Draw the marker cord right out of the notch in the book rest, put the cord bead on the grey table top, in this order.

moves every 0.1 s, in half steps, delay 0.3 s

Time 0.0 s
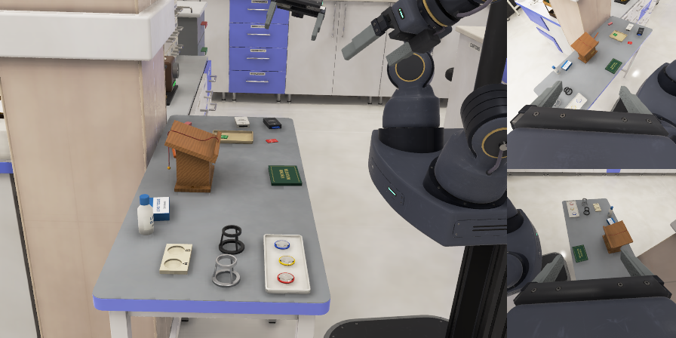C525 R530566589475564427403482518110e613505604 L557557478443566550577520561110e669522451

hold
B505500498
B517501492
B532501485
B546501478
B552500476
B553501475
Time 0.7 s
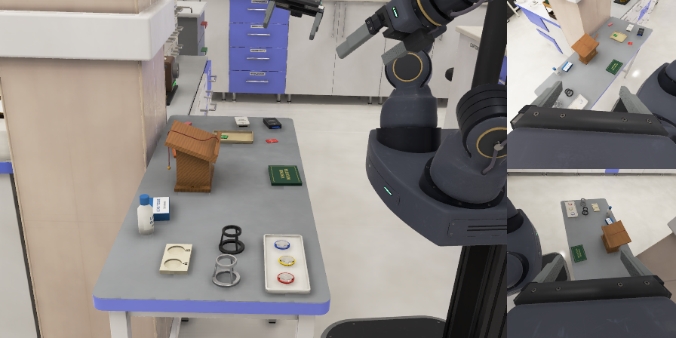C525 R525566590472564428404482521110e608505603 L550557479444565551578521559110e660522449

B546501478
B535501483
L506498500 B519500491
hold
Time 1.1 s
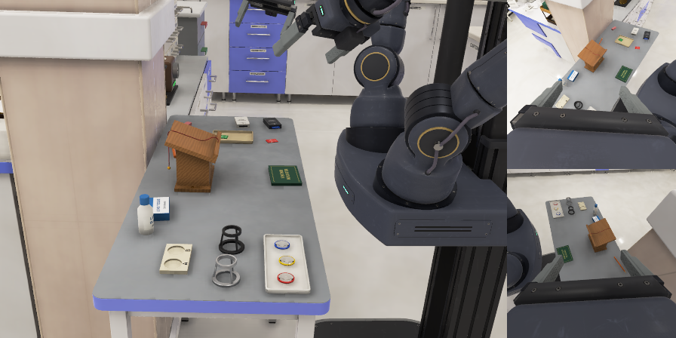C525 R506566594468564430405482527110e592505601 L524558481448566555582520553110e633522444

hold
hold
R496500499
hold
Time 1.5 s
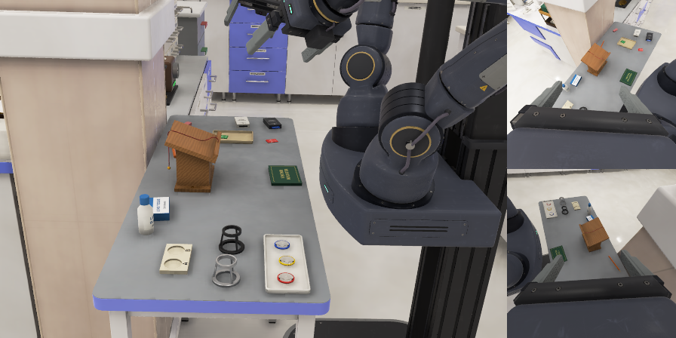C525 R504566596467564431406482529110e589505601 L519557482449565556583520552110e627522444

hold
hold
L487508509498510501497
L472520519495520505491
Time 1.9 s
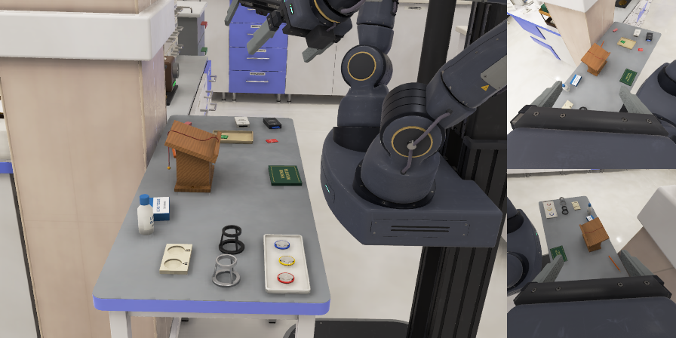C525 R503566596467564431406482529110e588505601 L519557482449566556583520552110e626522444

L457530527494528507500
L451534534493534509486
L447536535492536508500
L447536535492538508494
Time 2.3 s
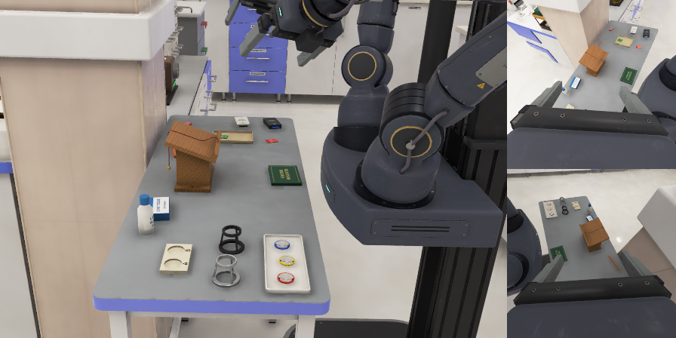C525 R503566596467564431406482529110e588505601 L514561486455566560588524540110e617518441

L449534534492538508500
L449536534493536509495
L451536534493536510500
L451538534491538510494
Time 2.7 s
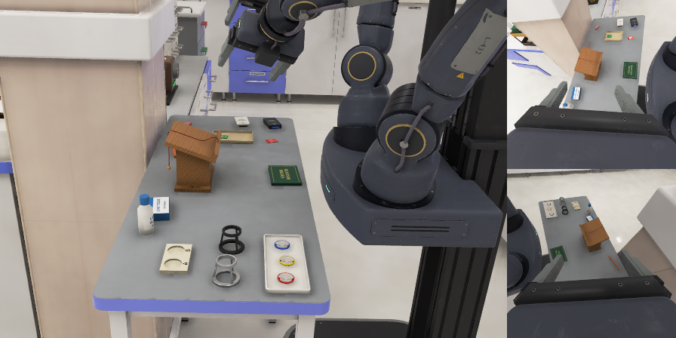C525 R503566596467564431406482529110e589505601 L502569493469568567594531512091e595509442

L452538532492536508500
L452540532493536509495
L452540532493538509500
L454540533493538509495
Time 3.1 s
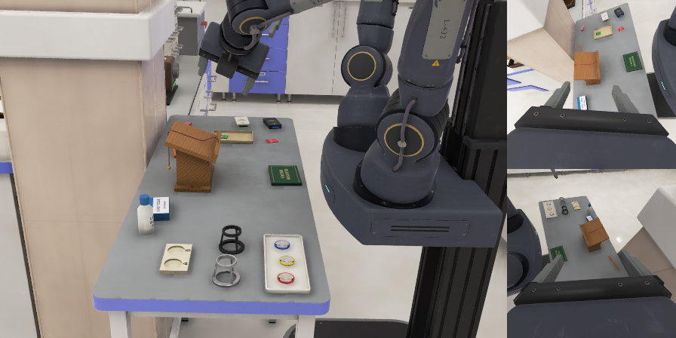C525 R503566596467564431406482529110e589505601 L491577501483570569592536485080e572505452

L454542533493536509500
L454544533493536510495
L454544531491538510500
L454544531492538508495
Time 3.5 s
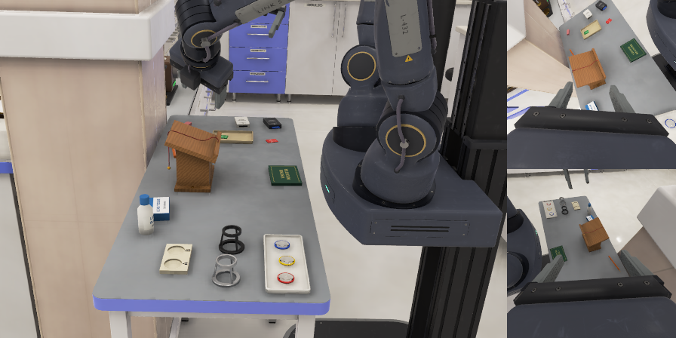C525 R503566596467564431406482529110e589505601 L480586508499573568582540459070e551507461

L456544531493536509500
L458546530493536509495
L458544530493536509500
L457546529493536509495
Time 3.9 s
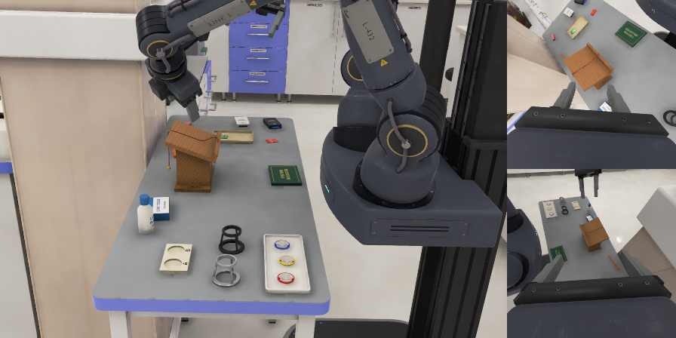C525 R503566596467564431406482529110e589505601 L470596515512577562564542435060e532516469

L457546529493538509500
L458548530493538509495
L458548530493536509500
L457548529493536509495
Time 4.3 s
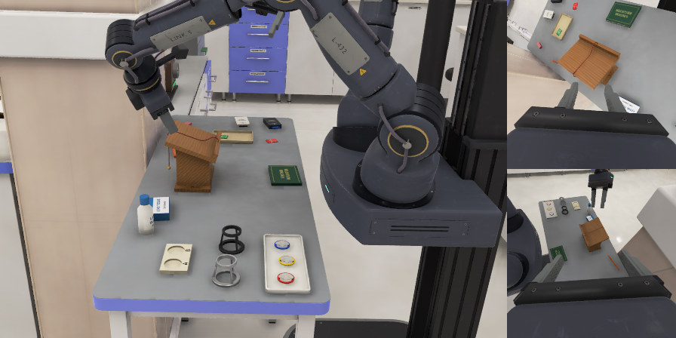C525 R503566596467564431406482529110e589505601 L460606521524581553540541418050e518528477

L457558536493536509500
L464564540496532507500
L479558540496522505500
L492550535499512504500
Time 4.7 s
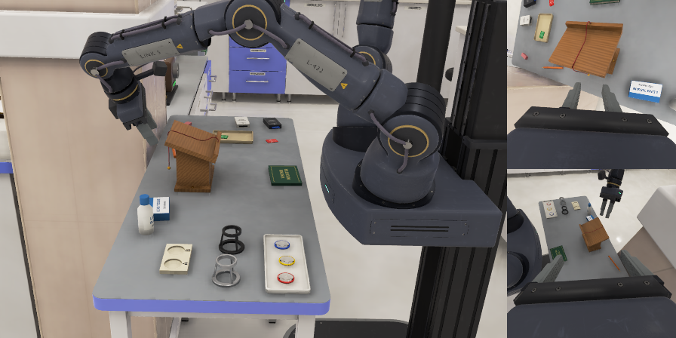C525 R503566596467564431406482529110e589505601 L451618529532585541514538409040e506547487

L500538529499506504500
L503528519
L504514509
hold
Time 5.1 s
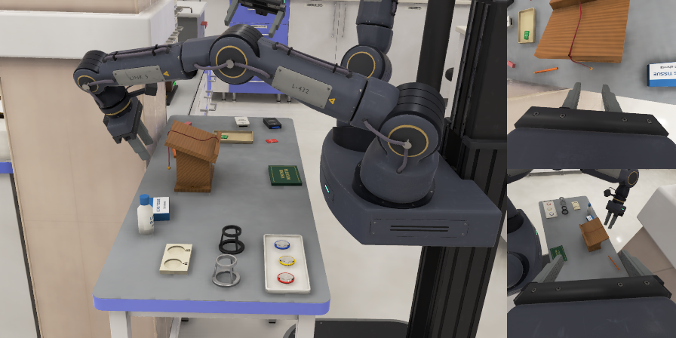C525 R503566596467564431406482529110e589505601 L448629537535587535502537407040e501562495

hold
hold
hold
hold
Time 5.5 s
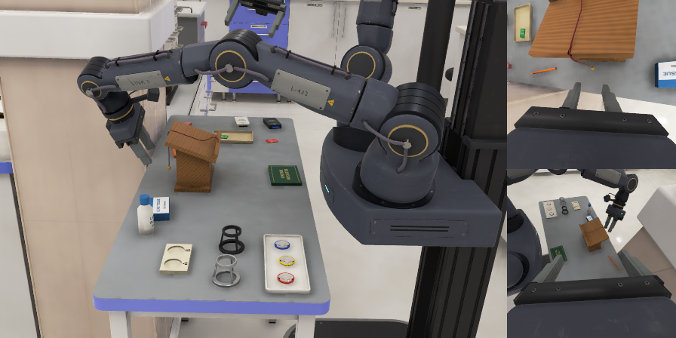C525 R503566596467564431406482529110e589505601 L448631538534587535502536407040e501563496

hold
L503496497
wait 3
L514510502500500500497
L526522505500500500494
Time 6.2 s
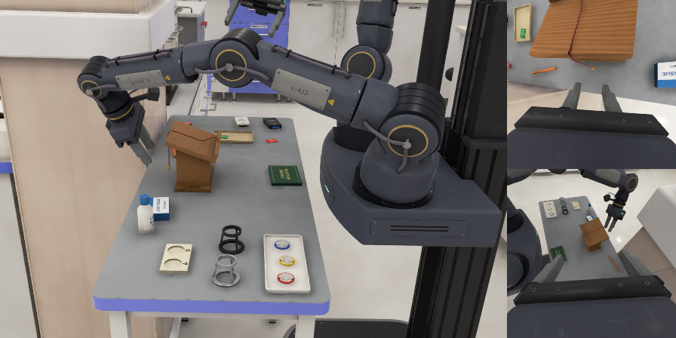C525 R503566596467564431406482529110e589505601 L448631538534587535502536407040e501562495

L537530510
L542534512500500500491
L539532511e511478511
L529524508
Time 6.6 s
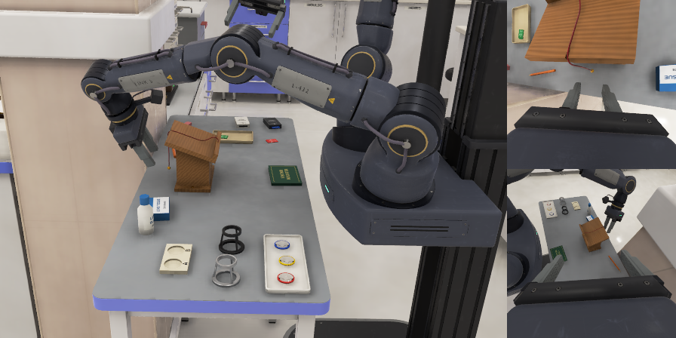C525 R503566596467564431406482529110e589505601 L451634539534587535502536407040e503558496

L519516505
L514510502
hold
hold
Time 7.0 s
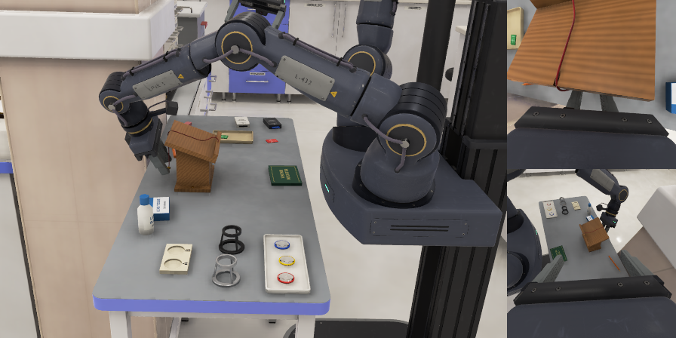C525 R503566596467564430406482529110e589504601 L458641541535587535502536407031e504555497

hold
L502498499500500500475
hold
hold
hold
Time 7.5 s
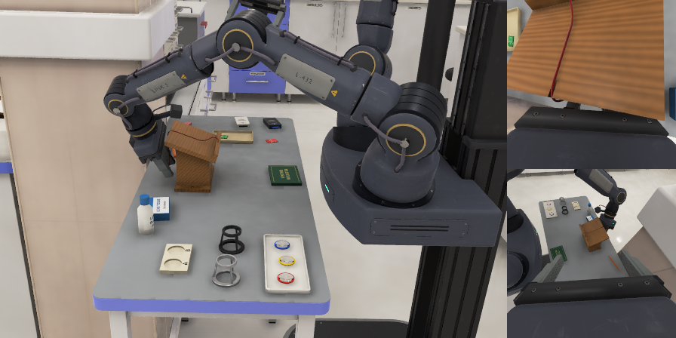C525 R503566596467564431406482529110e589504601 L459642542535587535502536407031e505554497

hold
hold
hold
L501500498502500501497
L497492495
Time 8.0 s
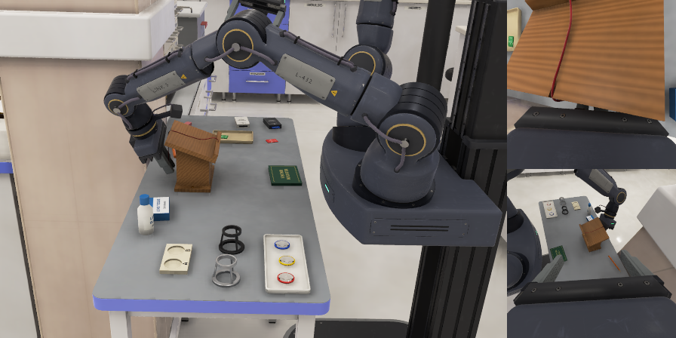C525 R503566596467564431406482529110e589504601 L459642542535587535502536407007e505554497

L492478492
L483458487500498500500
L476444483498496499500
L479432478497490497500
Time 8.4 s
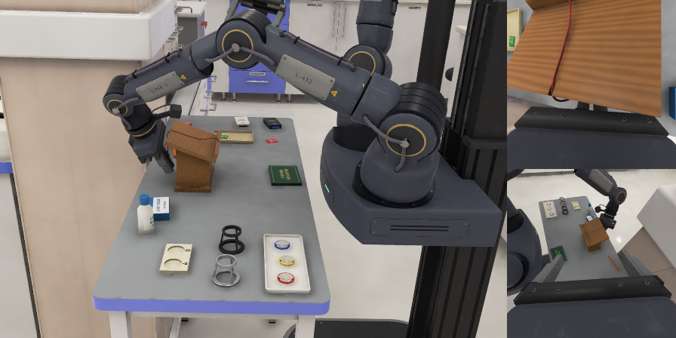C525 R503566596467564431406482529110e589504601 L458640541535587535502537407006e505554497

L488420476495480495500
L497410472496472493500
L506414472494468492500
L512422470494464490500
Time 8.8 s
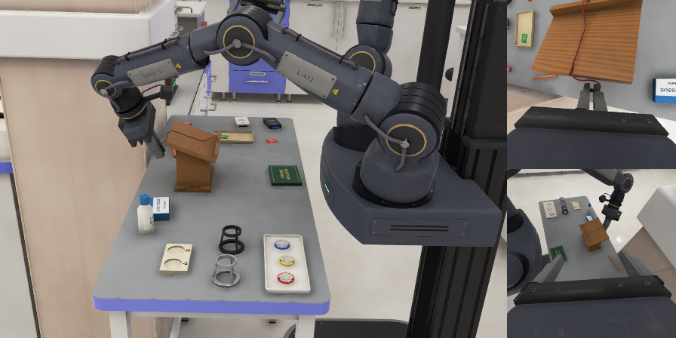C525 R503566596467564430406482529110e589504601 L454626537533587536510535407006e506550494

L520436472494464490500
L527444470493464490500
L533448472493466490500
L530454473494468490500
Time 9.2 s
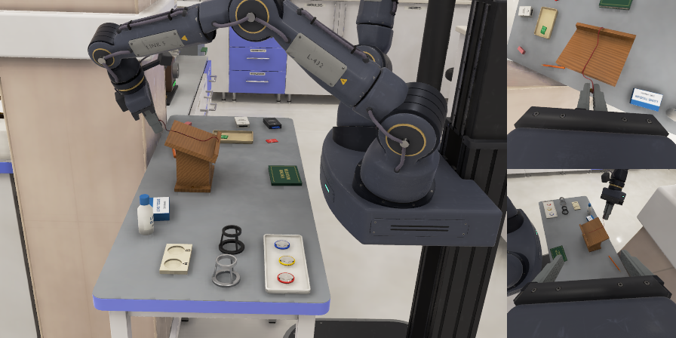C525 R503566596467564430406482529110e589504601 L456609531529587540536529411006e512537489

L525460476494470492500
L522466479494474492500
L519474484497482495500
L511484489499490498500
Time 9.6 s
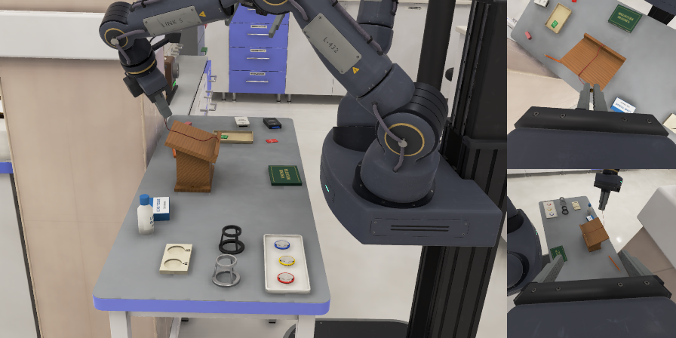C525 R503566596467564430406482529110e589504601 L462600526525587543559522422006e521526485

L506492493499496498500
hold
hold
hold
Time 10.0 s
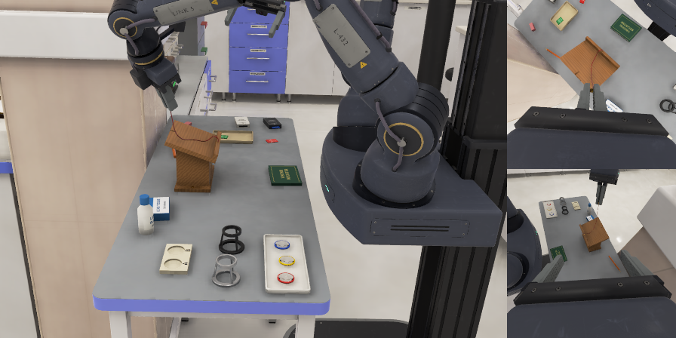C525 R503566596467564431406482529110e589504601 L464596523523587543566518427006e524522483

L513510489499490498500
L525520478497480495500
L538530469496472493500e529476493
L541540464494466492500e531476494
L540552468492464492500
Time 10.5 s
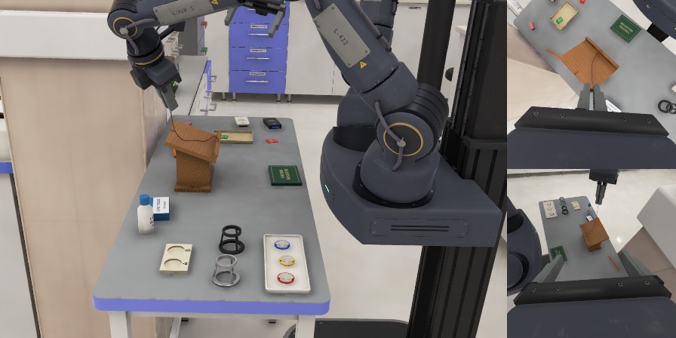C525 R503566596467564431406482529110e589504601 L466598522523587544570517431006e526520482

L537562471493464490500
L534578481493466490500
L528592489493466490500
L520600495494472492500
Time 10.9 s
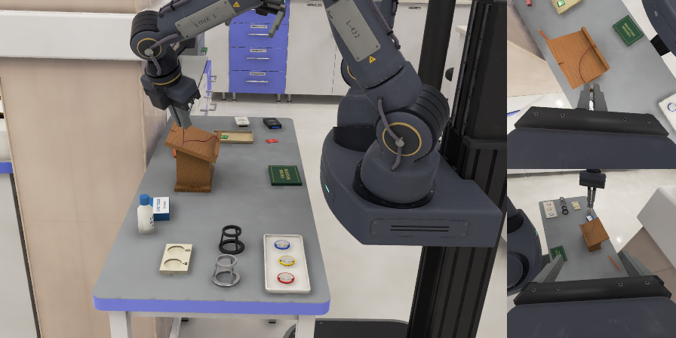C525 R503566596467564431406482529110e589505601 L474607515517588545586509450006e531516481

L515600498495480495500
L508594500498490499500
L504588501500496500500
L504566501500498500500
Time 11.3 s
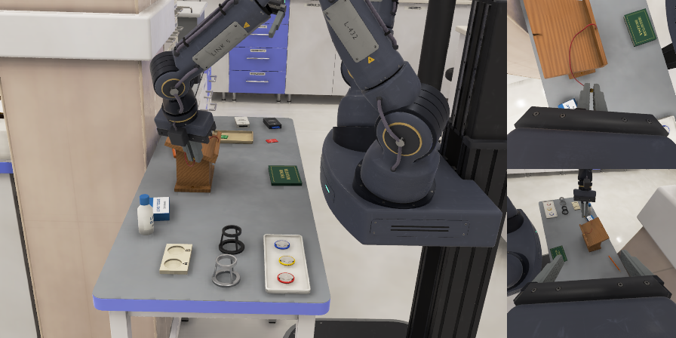C525 R503566596467564431406482529110e589504601 L479628514513589544595501470006e525521483

L502542499
L502520499
L501512498
hold
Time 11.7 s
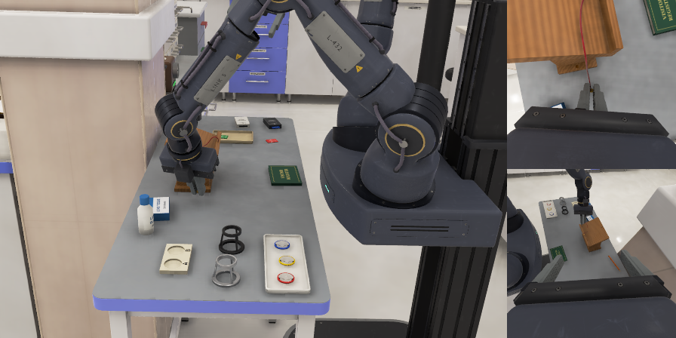C525 R503566596467564431406482529110e589504601 L479644514512589544596500473006e518529484

hold
hold
hold
hold
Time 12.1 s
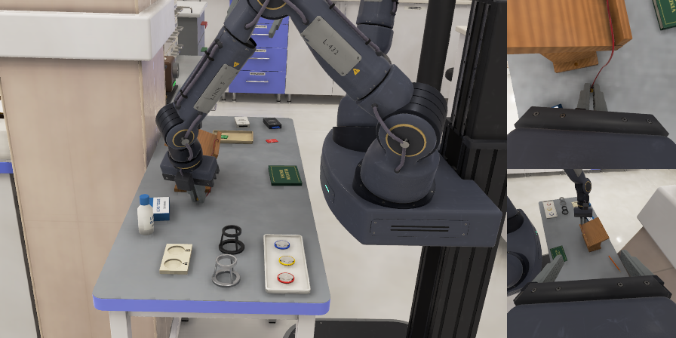C525 R503566596467564431406482529110e589504601 L479647514512589544596500473006e517530483

L502500501500500500522
hold
hold
hold
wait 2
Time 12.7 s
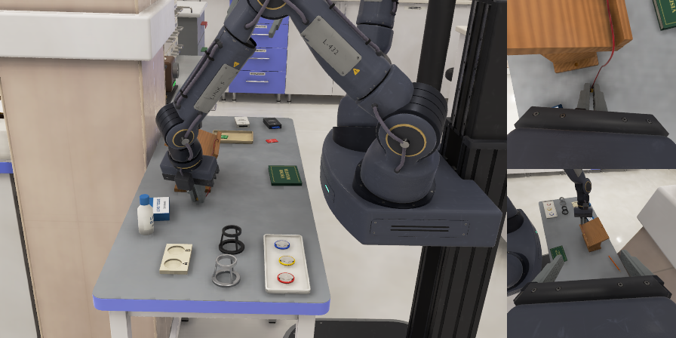C525 R503566596467564431406482529110e589504601 L479647514512589544596500473006e517530484

L501498498
L501490496
L502480494
L501462490
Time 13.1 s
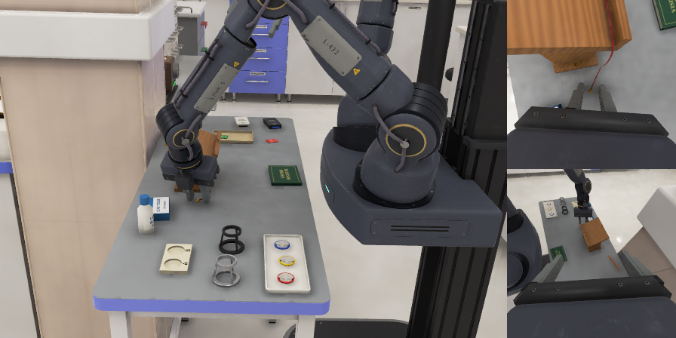C525 R503566596467564431406482529110e589505601 L479647514512589544596500473028e517530484

L498446485500500500509
L497428482
L495414480500500500514
L496410478e545462494
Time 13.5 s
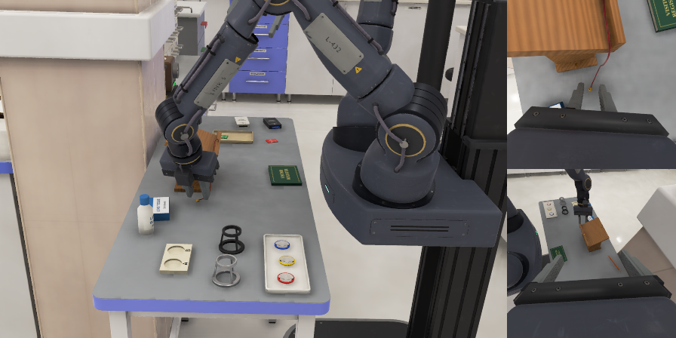C525 R503566596467564431406482529110e589504601 L479641512512589544596500473028e521526482

L495418480500500500503
L496436484
L499452489
L500474492
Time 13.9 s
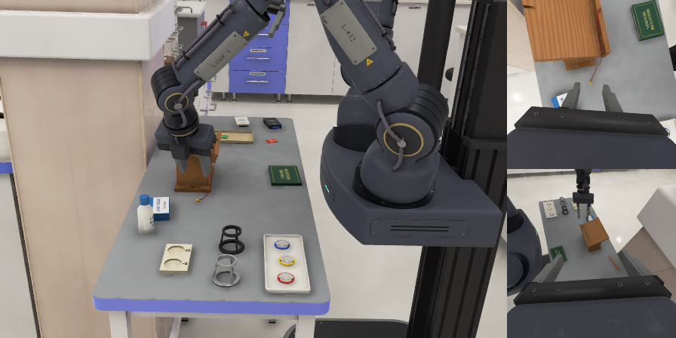C525 R503566596467564431406482529110e589505601 L478623508512589544596500474045e530518480

L501490496
hold
hold
hold
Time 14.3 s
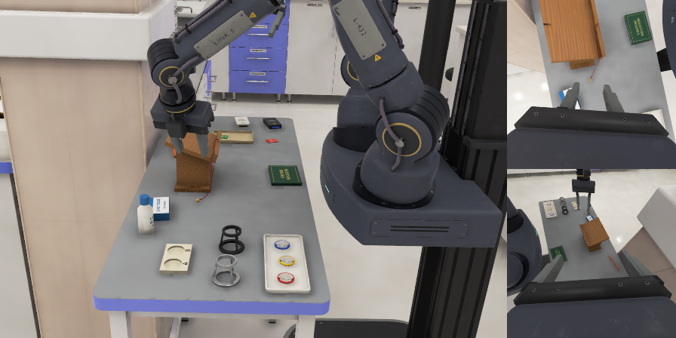C525 R503566596467564431406482529110e589505601 L477615506512589544596500474045e533515479

hold
L502500501
hold
hold
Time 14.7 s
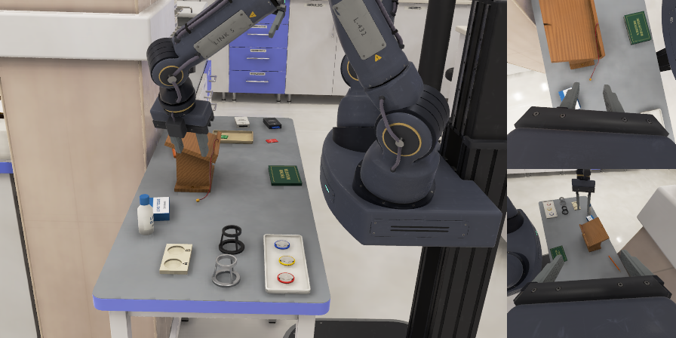C525 R503566596467564431406482529110e589505601 L477615506512589544596500473045e533515479

hold
hold
hold
hold
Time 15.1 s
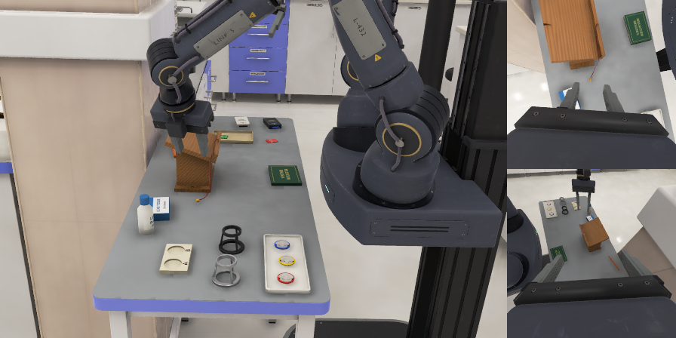C525 R503566596467564431406482529110e589505601 L477615506512589544596500473045e533515479

done
